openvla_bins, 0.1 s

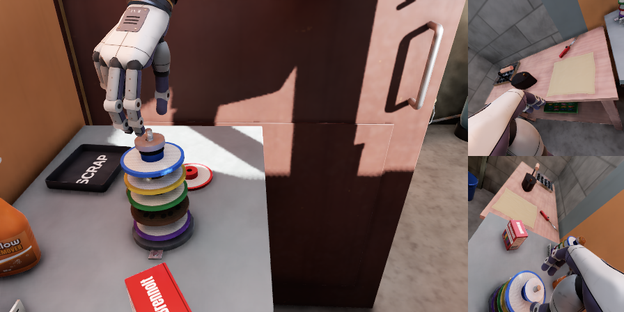R -118 -56 482, 0 87 50, -36 47 -81, 52, tips 15 13 124, 23 81 125, 6 80 126, -10 40 66, -21 39 60. L 249 172 82, 1 85 52, 85 -29 45, 96, tips 15 12 123, 21 -106 124, 4 -106 125, -13 -107 122, -28 -104 102. Base. Camera 410, -1 -85 -52

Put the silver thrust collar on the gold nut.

127 129 129 128 128 128 139 128 128 128 128 128 128 128 128 128 128 128 128 128 128 128 128 128 128 128 128 128 255 128 128 128 128 128 128 128 128 128 128 128 128 128 128 128 128 128 128
